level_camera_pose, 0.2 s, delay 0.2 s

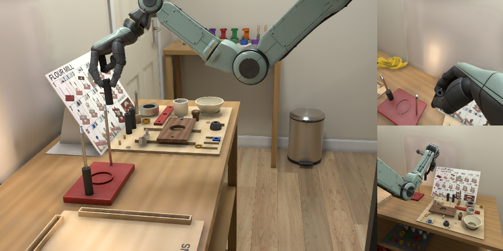R -245 327 1221, -4 93 -36, -99 0 10, 12, tips 20 40 148, 31 72 150, 7 71 150, -13 51 68. Base. Camera 582, -1 36 93, 100 3 0
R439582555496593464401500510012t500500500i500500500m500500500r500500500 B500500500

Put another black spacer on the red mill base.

R439572540496593464400500510000t501517494i498491497m500491496
